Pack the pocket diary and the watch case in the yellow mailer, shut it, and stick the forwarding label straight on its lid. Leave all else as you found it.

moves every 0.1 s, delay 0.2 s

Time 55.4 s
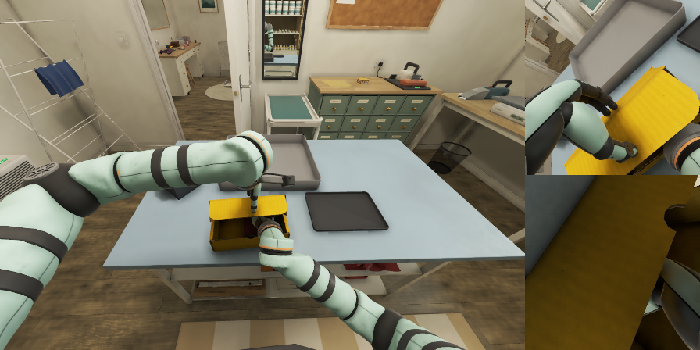C543 R506629339546552572414505551000t510532605i517536602m503540605e566625262 L494593326502599484510484402051t512493604i518429605m503429605e422556298 E495534

R491505498t502505499i502506503
R494505499t502504499
R497506499i502507503
hold
hold
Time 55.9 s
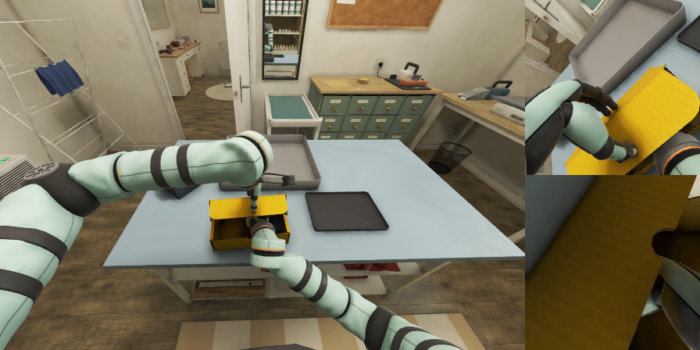C543 R502629338546552572414505551000t510531604i517535602m503540605e563625263 L494593326502599484510484402051t512493604i518429605m503429605e422556298 E495534

Rt501504499
R501506499
R502502498499500501500t501502499i502509503m500502500
R503499497499500502500t501498500i503512504m500505501
R506498498498501505500t501494500i502515503m500508501
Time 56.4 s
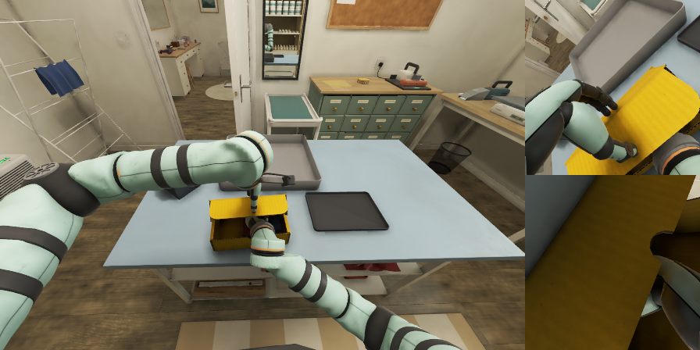C543 R502628338546552572414505551000t510532604i518537603m503541605e563625263 L494593326502599484510484402051t512493604i518429605m503429605e422556298 E495534

R510499500497501508500t501495501i501511502 Lt500499500
R512500501497501510500t501495500i499511500m500506500
R513500501498502510500i499504500
R511501501498502509500i499502500m500504500
R508502501498501507500
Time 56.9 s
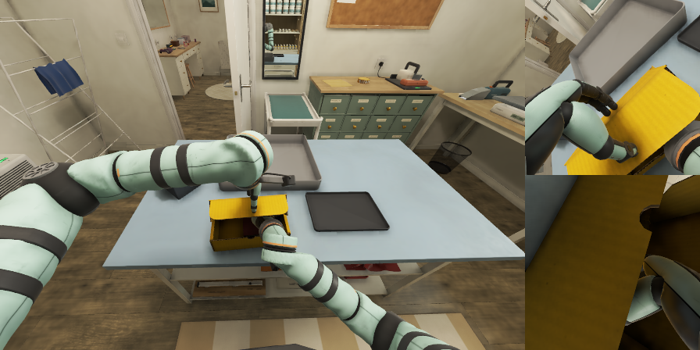C543 R507628338539561568415496552012t511526604i519554606m503550605e567625260 L494592325502599484510484402051t512493604i518429605m503429605e422556298 E495534

R504505500
R502508500500500501500t501500501i499499500
R501511500i500498500
R500513501
R498512501t501501500i501497499
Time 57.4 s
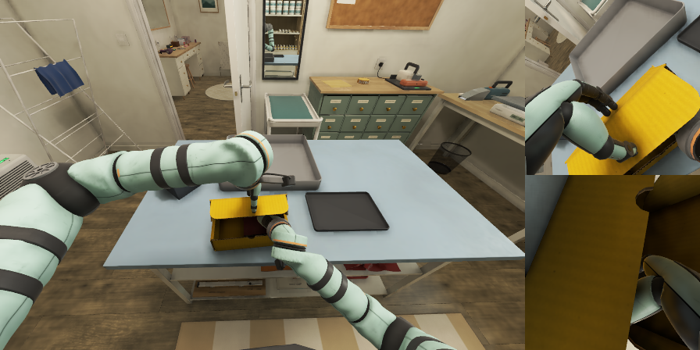C543 R509629339534565567416489553015t512525605i516554606m503553605e571626258 L494592326502599484510484402051t513492604i518429605m503429605e422556298 E495534

R495512501t502501500
R493512501t503502500
R492511499t504502500
R501501500500500500500t505502500
Rt506501500i503503502
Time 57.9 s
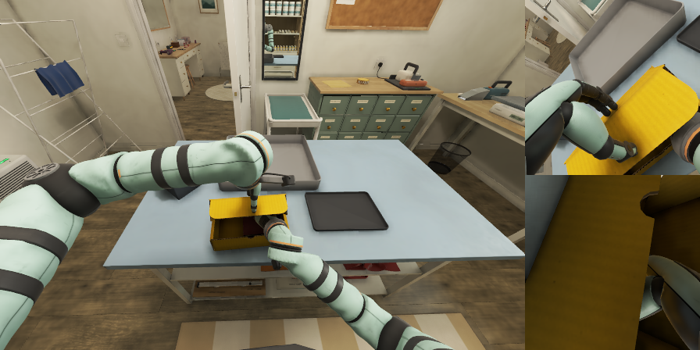C543 R507629339535565568417488554013t509525605i515550604m503553605e569626259 L494593326502599484510484402051t512492604i518429605m503429605e422556299 E495534

Ri503503502
Rt504500500i503503502
R501504499i502504502
R501502499i502504501
R501499500500502500500
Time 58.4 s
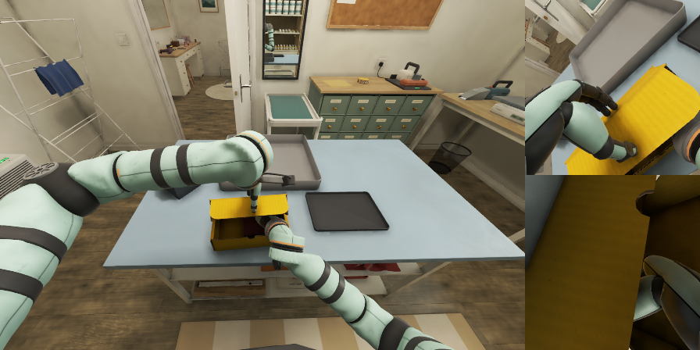C543 R508628339534565568417487554012t514527604i518550605m503553605e569626258 L494592325502599484510484402051t512492604i518429605m503429605e422556298 E495534

R502497501501507501500t501499500i501503500
R504498500502512502500t499499500i500502500e485502497
R506499500502515503500t498499500i498499500e487501500
R507500500503516503500t497500500e488500503
R506500500503513502500t498500500i499498499e491499503
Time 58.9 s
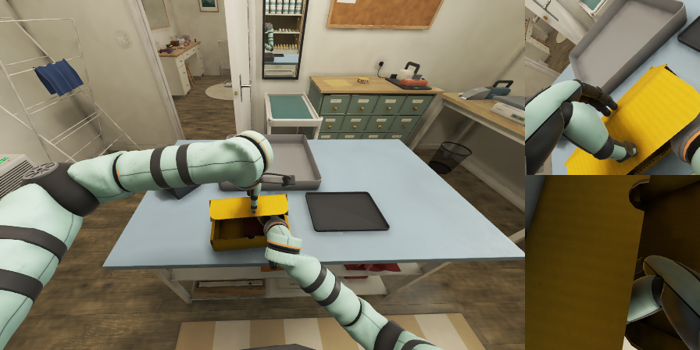C543 R510627339541565564425485564014t515526604i519554606m503553605e566627256 L494592325502599484510484402051t512492604i518429605m503429605e422556297 E495534

Re494499503
hold
hold
hold
R501502500e501498505
R502504500e505496507
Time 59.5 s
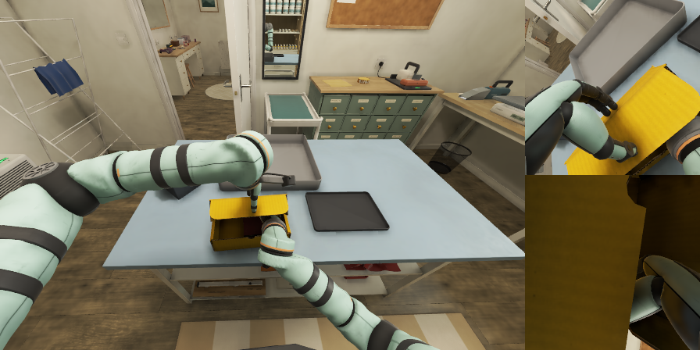C543 R512627339549564559435481574013t513526604i518552605m503553605e563627256 L494592325502599484510484402051t512492604i518429605m503429605e422555298 E495534

R502504499e506496507
R502504499e505497507
R501505499e503498505
R500505499e500499503
R498504500e497499502
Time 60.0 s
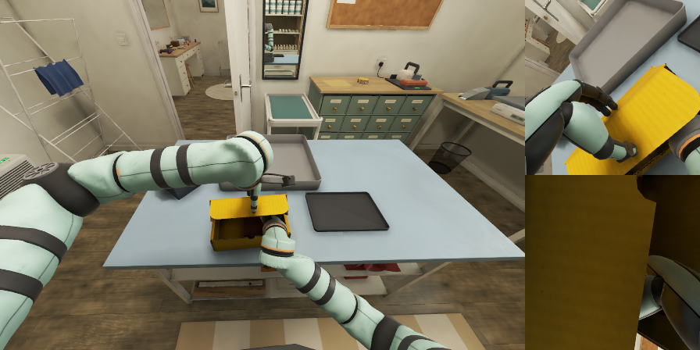C543 R513628339549564559435481574013t513526604i518552605m503553605e566626259 L494592325502599484510484402051t512492604i518429605m503429605e422556298 E495534

R495504500e494499503
R494503499t503499501i500501501e493499503
R493503498e493500502
R492503499e492500503
R492503499t505500500e493499503
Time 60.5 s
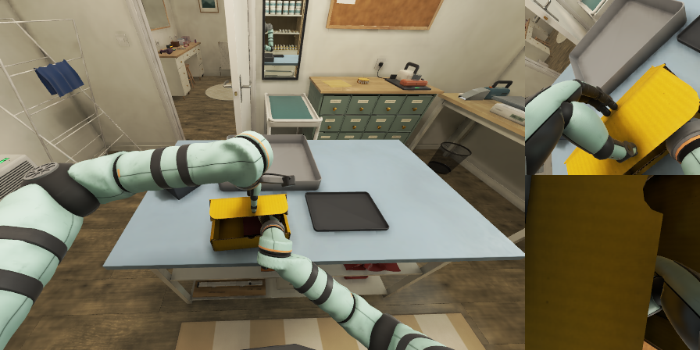C543 R511629339549564559435481574013t510526604i518551605m503553605e565626259 L494593325502599484510484402051t512492604i518429605m503429605e422556298 E495534

R493503499i501502500
R493503498t506500500
R493503498t506500500
R493503498t507500500
hold
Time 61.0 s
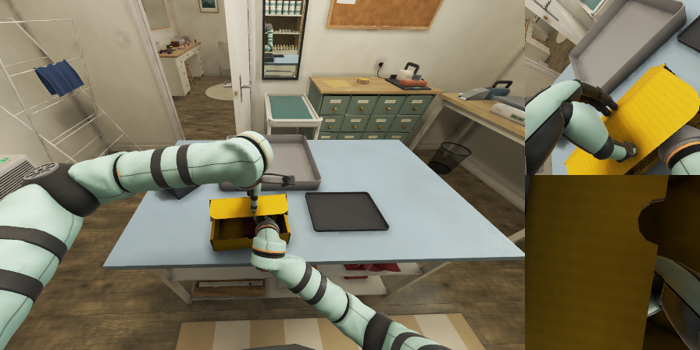C543 R507629339549564559435481574014t510526604i518553605m503553605e562626260 L494593325502599484510484402051t512492604i518429605m503429605e422556298 E495534

hold
Rt507500500
Rt508500500
Ri500500501
R498499498499501500500
R496494496t508500500i500499500
R494489491
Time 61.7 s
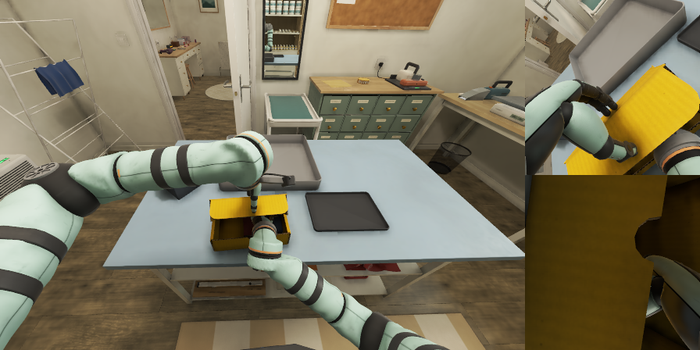C543 R506629339549564560435481574014t511526604i518553606m503553605e560626260 L494593325502599484510484402051t512492604i518429605m503429605e422556298 E495534

R494487485t500500501
R494486480t495500501
R494486478500501502500t495500500
R496487476500503505500t496500500
R499488474499505507500e487504484
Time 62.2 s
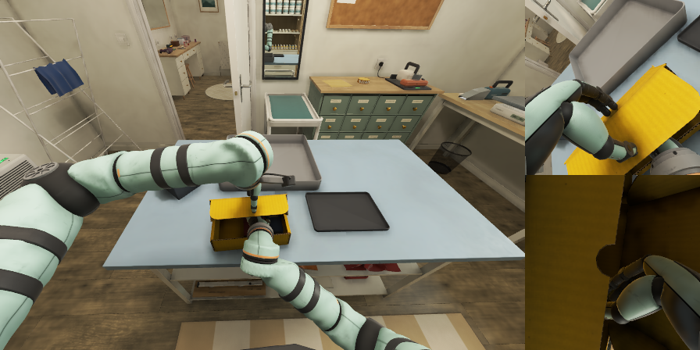C543 R503622332549564559436482574014t517526605i518552606m503553605e556627256 L494593325502599484510484402051t512492604i518429605m503429605e422556298 E495534

R501488473498507509500t499500500
R503489474498507511500e487503483
R504492477498508512500e493501489
R505496481497509512500e495501491
R506500485497509513500e496501492
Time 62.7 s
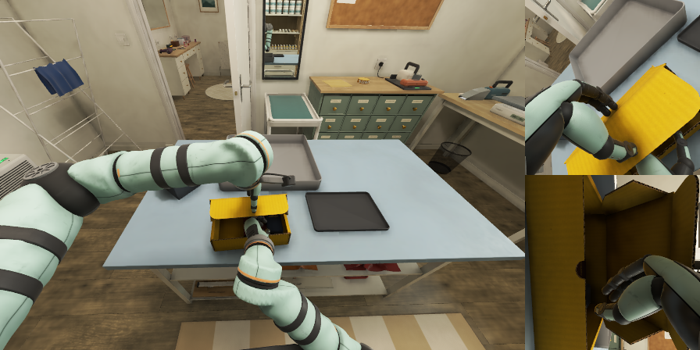C543 R502615318543573553446474580014t513526605i518552606m503553605e550630246 L494592325502599484510484402051t512492604i518429605m503429605e422556298 E495534

R506502486497509514500e498502492
R506502487497509514500e499501492
R506502487497509514500e499501491
R507502487497510514500e499501491
R507502487497510514500e500501491
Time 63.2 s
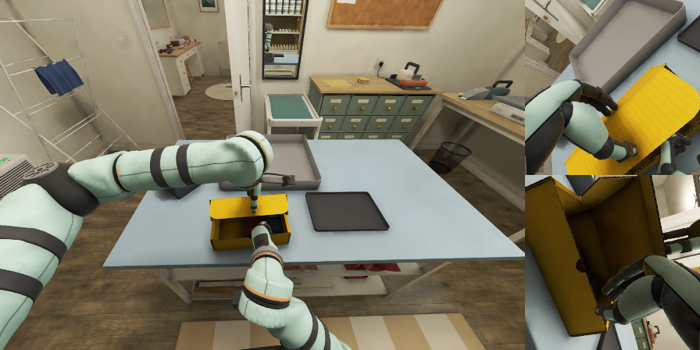C543 R505615309530586542469468589014t513526605i518552606m503553605e550631241 L494593325502599484510484402051t512492604i518429605m503429605e422556298 E495534

R507502487497509514500e501501490
R507503486497509514500e501501490
R507502486498510514500e501501489
R506502488498509513500e498501487
R504502492498505508500 L500501499
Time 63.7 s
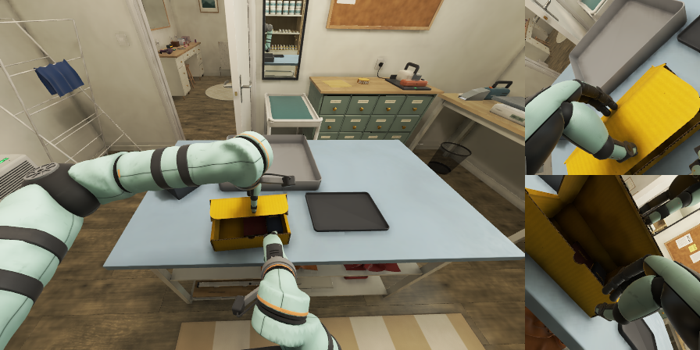C543 R508616302512594533495468594014t513526605i518552606m503553605e552631235 L494593325502599484510484402051t512492604i518429605m503429605e422556298 E495534

hold
hold
hold
Rt503501500i500504500
Rt523510497i501520501m500510503
Rt538526487i503547493m500537503
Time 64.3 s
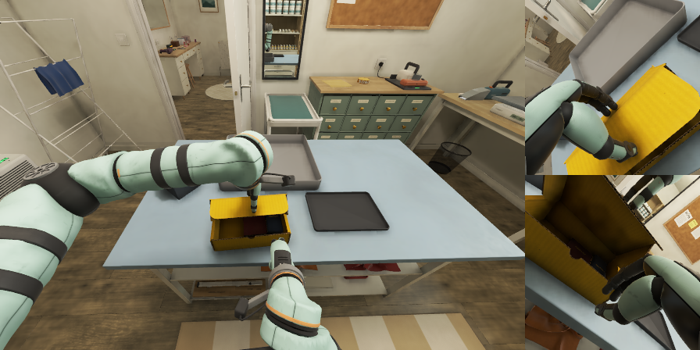C543 R510616299502595530507470595014t513526605i518552606m503553605e552632230 L494593325502599484510484402051t512492604i518429605m503429605e422556298 E495534

Rt537540474i503552484m500560491
Rt517546465i503540480m501556482
Rt498538468i501522485m501534482
Rt491522481
Rt492510492i500505494m500508492
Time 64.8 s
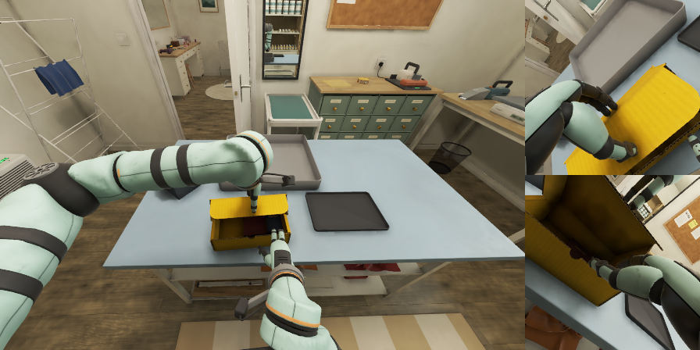C543 R509616299502595530507470595032t558564581i521608593m503610601e552632230 L494593325502599484510484402051t512492604i518429605m503429605e422556298 E495534

Rt494504498i501504495 Lt500501500
Ri501504495m500504496e503500510
Rt497501501i501503496e512499525
Rt499500501m500501499e517498535
R500501500i500502497e516496536
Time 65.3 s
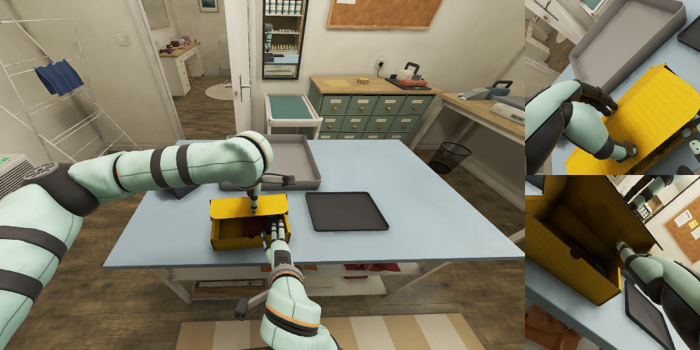C543 R510616299502595530507470595023t547587562i522619584m504627587e553632232 L494593325502599484510484402051t512493604i518429605m503429605e422556298 E495534

R500502501498500499500e508495530 Lt500499500
R500505507493502498500t500500499m500501500e488497514 Lt500499500
R499507512488503496500e471499501
R499508514486503496500e466498500
R499510515487502496500m500500499e472496506
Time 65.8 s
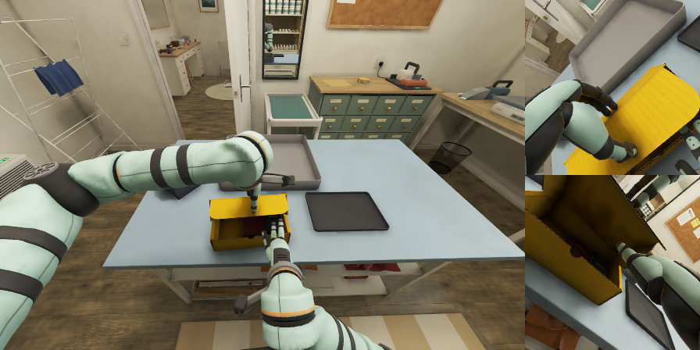C543 R509617300504597526507474596024t546587563i522619584m504629585e559630247 L494593325502599484510484402051t512493604i518429605m503429605e422556298 E495534

R500512517489502496500m500501498e482495512
R500513519491502497500e489494517
R499513519493502498500m500501498e495494520
R499513518494502499500e499494520
R500512516497501499500
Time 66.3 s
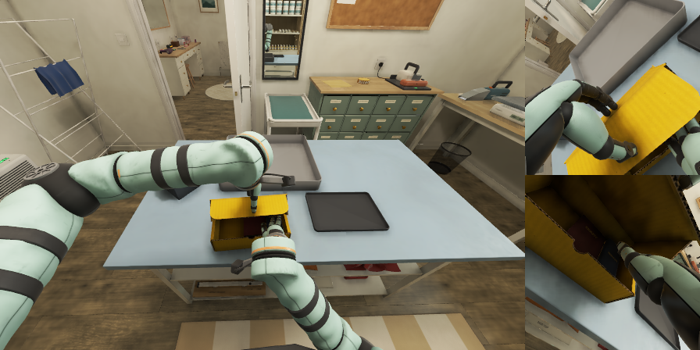C543 R510623309512599502511497599023t546587562i522619584m504628587e548628251 L494593325502599484510484402051t512492604i518429605m503429605e422556298 E495534

R499512513
R499511512m500502497
R500510511
hold
hold
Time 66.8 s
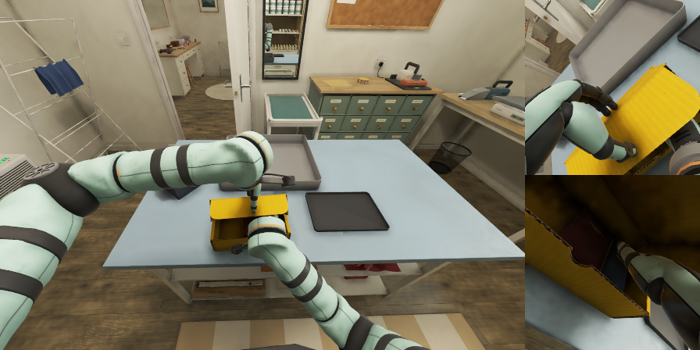C543 R509630319514599496513502599023t546587562i522619583m504627588e552625261 L494593325502599484510484402051t512492604i518429605m503429605e422556298 E495534

hold
R500501499
hold
R500503500
R499505500
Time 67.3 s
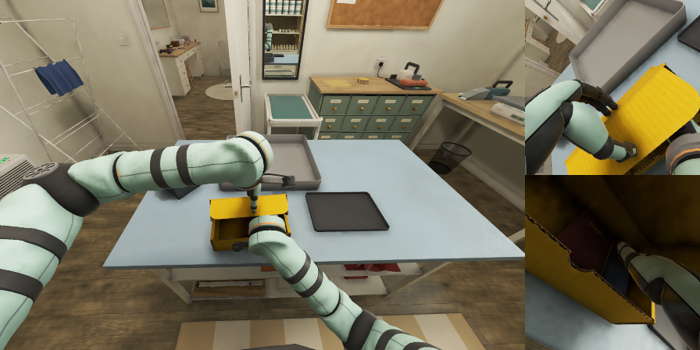C543 R509631320514599496512502599023t546587562i522619583m504627589e553625261 L494593325502599484510484402051t512492604i518429605m503429605e422556298 E495534

R500506499
R500507499
R498505500
R495502499
R494501498i500501498
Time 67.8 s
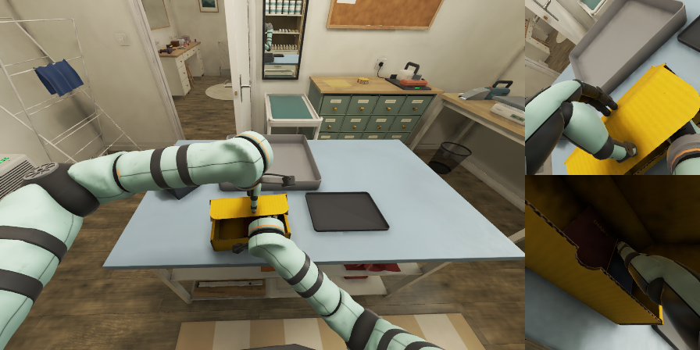C543 R509633320514599496512502599023t546587562i522619583m503627588e554625261 L494593325502599484510484402051t512492604i518429605m503429605e422556298 E495534

R493501499i500502497
R493502499m502502497
R493501498m502502496
R493501498m502502496
R494501499m502502496
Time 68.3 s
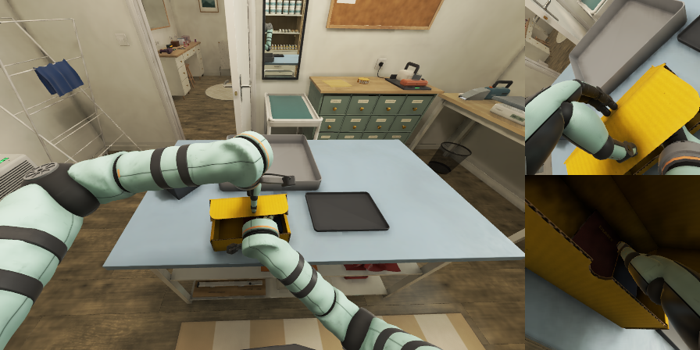C543 R505633319514599496513502599024t546587562i522619583m503628587e552625262 L494593325502599484510484402051t512492604i518429605m503429605e422556298 E495534

R494501499m502501496e495497504
R493501498e495497504
Rm500500498
R499501499m499500501
Rm499499503
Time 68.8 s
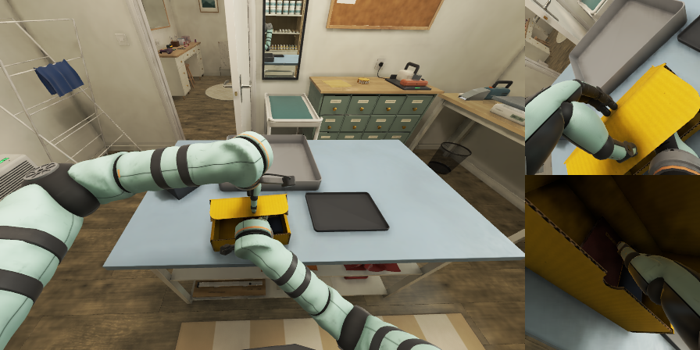C543 R501634319514599496513502599024t546587562i522619583m505629584e550624262 L494593325502599484510484402051t512492604i518429605m503429605e422556298 E495534

hold
Rm500500501
R504498500499500500500
R509495500m499500499
R514496500498501500500m499501499
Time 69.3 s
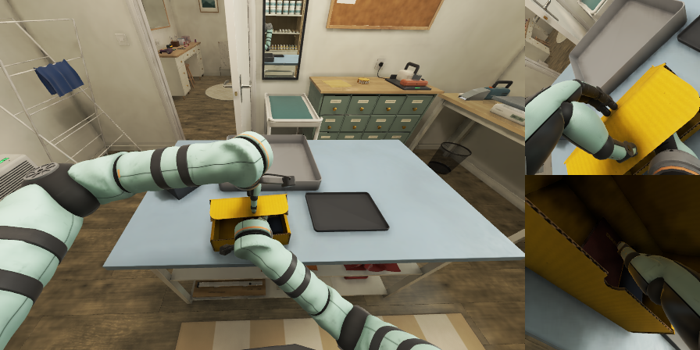C543 R502633319514599496512502599024t546587562i522619583m504629586e549624263 L494593325502599484510484402051t512492604i518429605m503429605e422556298 E495534

R518498501497501500500m500501498
R514501501
R506505500
R501506500i500501498m500501498
R500506500m500501499
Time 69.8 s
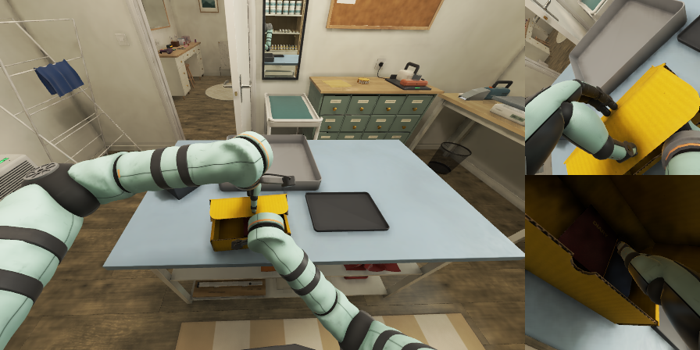C543 R509632320514599492513506599024t546587562i522620583m504628587e551625261 L494593325502599484510484402051t512492604i518429605m503429605e422556298 E495534

R498506499i501502497m500501499
R495504499i501501498m500501499
R493503499i501501498m501501499
R493503499i502501498m502500500
R492502499i503501498
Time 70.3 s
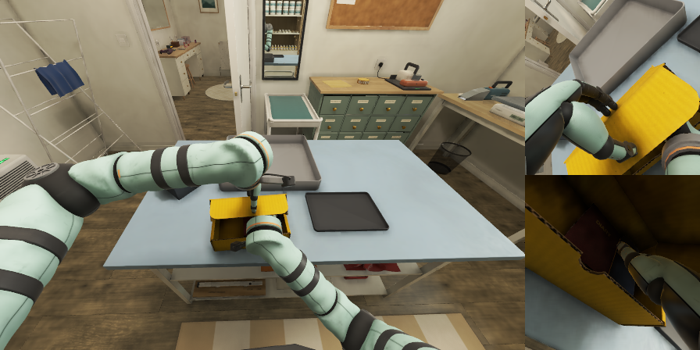C543 R507634320514599494514505599025t546587562i521620582m502630584e552625261 L494593326502599484510484402051t512492604i518429605m503429605e422556298 E495534

R492502498m503499500e494498504
R492502498i504500498
R492502498i504500498
R492502498i504500497m502498501
R493502498
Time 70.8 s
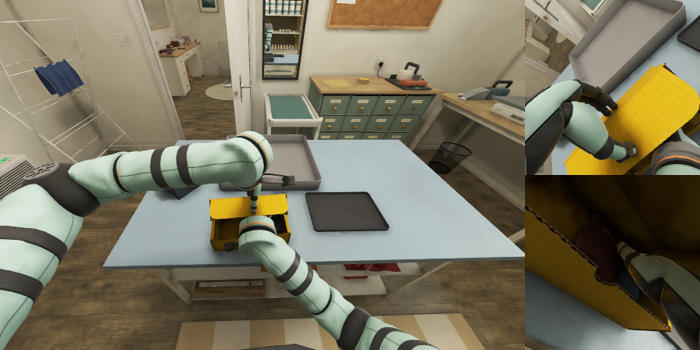C543 R503634319514599493514505599025t546587562i521620582m504630583e549624262 L494593325502599484510484402051t512492604i518429605m503429605e422556298 E495534

R495502499i500500498m501497502
Ri498501500m501497503
Rm501497504
Rm502497505
R500501499m502496505
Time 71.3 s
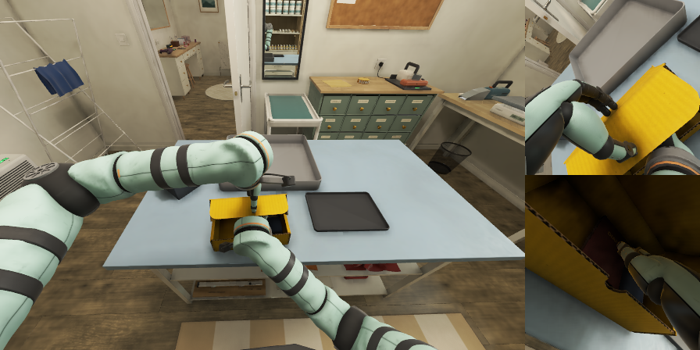C543 R501634319514599493514505599026t546587562i523621580m503630582e547624262 L494593325502599484510484402051t512492604i518429605m503429605e422556298 E495534

R501498499
R504495499m502496505
R508495500m502496505
R513497501m500498503
R514499501m499502499
R513501500m498503497
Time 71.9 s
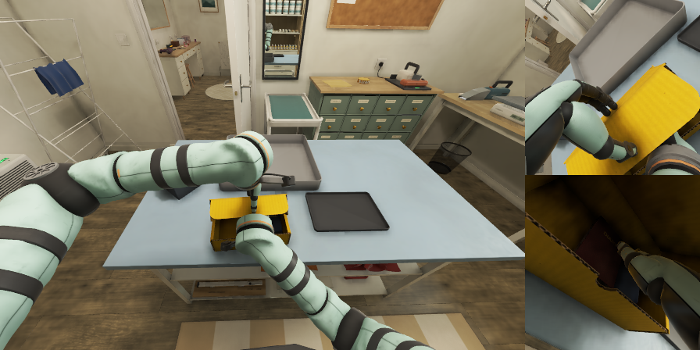C543 R503632319514599493513506599024t546587562i523621581m505626588e547624261 L494593325502599484510484402051t512492604i518429605m503429605e422556298 E495534

R509504500
R503507501e507499505
R500506500
R500503500
hold
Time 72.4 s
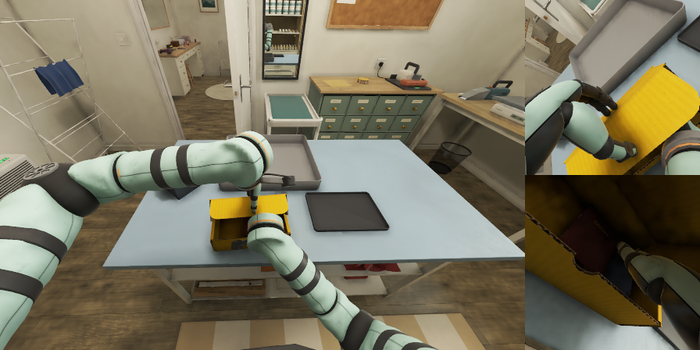C543 R508633320514599493513506599025t546587562i523621581m503629586e552625261 L494593325502599484510484402051t512492604i518429605m503429605e422556298 E495534

Rm501500501
hold
hold
Rm501498502
Rm501497503
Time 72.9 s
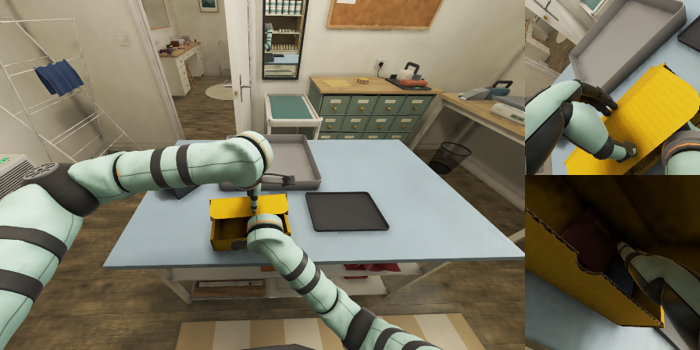C543 R508633320514599493513505599025t546587562i523621581m503630585e553625262 L494593325502599484510484402051t512492604i518429605m503429605e422556298 E495534

hold
Rm501499501
hold
hold
Rm501498502
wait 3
Rm502498503
hold
hold
Rm501497503
hold
hold
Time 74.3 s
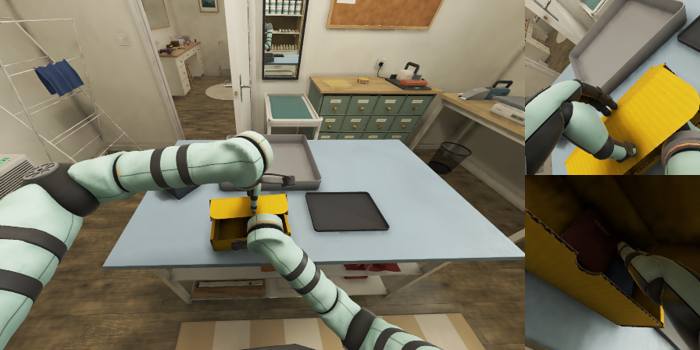C543 R508633320514599493513505599025t546587562i523621581m504629585e552625262 L494593325502599484510484402051t512492604i518429605m503429605e422556298 E495534

hold
hold
hold
Rm501497503
hold
hold
hold
Rm501497504
hold
hold
hold
hold
Rm501497503
hold
hold
hold
hold
Rm501496504
hold
hold
hold
hold
Rm501496504
hold
Rm501496505
Rm501497504
Rm501496505
Rm501496504
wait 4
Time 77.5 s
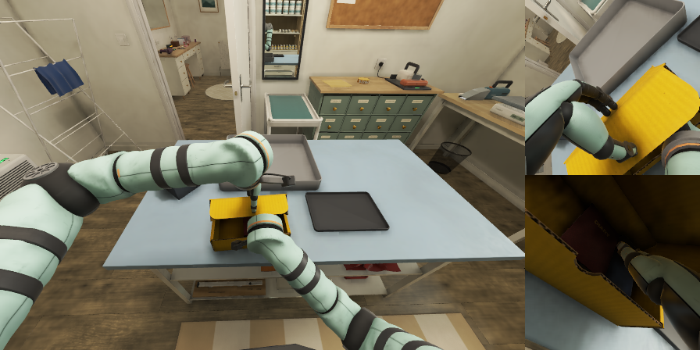C543 R508633320514599493513505599025t546587562i523621581m504629586e553625262 L494593325502599484510484402051t512492604i518429605m503429605e422556298 E495534

hold
R500503498497500500500
R500504497495500499500
R500505497495501498500m501496505
R500505497495501499500i500499501
R498505497496500499500i500498503
R495505498i500498503m502492509
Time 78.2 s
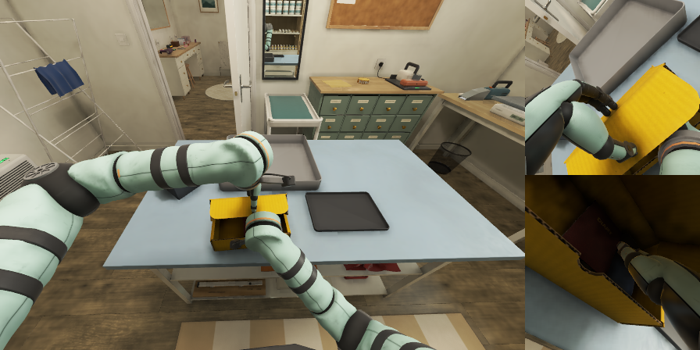C543 R508633320516598489514509599027t546587562i522622579m503632582e550625261 L494593325502599484510484402051t512492604i518429605m503429605e422556298 E495534

R493505498i501496504m502491510e493497503
R492504498i502496505m504490511e494497505
R492504498i503496505e494497505
R492505498i504496505m505490511e494497504
R492505498i504496504m506490511e495497504
